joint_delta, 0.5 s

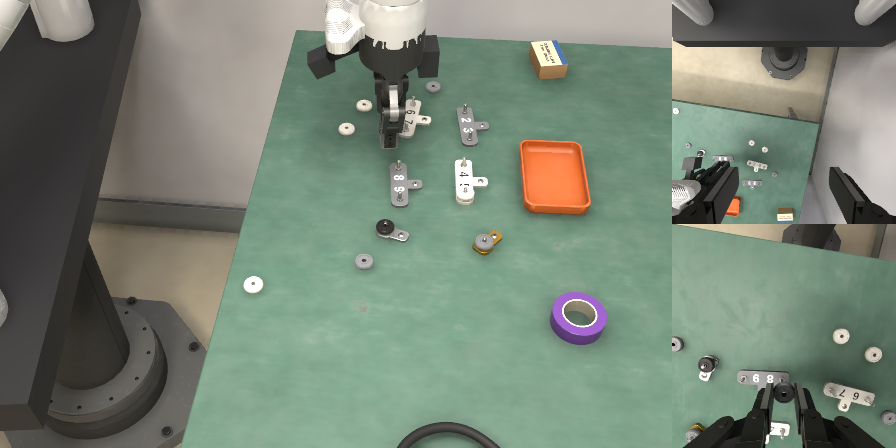R joints 42 52 64 71 -46 84 -163, 613 -200 78, -1 0 -100, 0 100 0, 21. L joints 39 31 0 41 0 108 141, 460 1 323, 0 0 -100, 0 100 0, 85. Camera 543 -953 730, 0 67 -74, 100 -3 -3

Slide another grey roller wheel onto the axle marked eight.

R482511492482492497502490 L500501500499500501500500
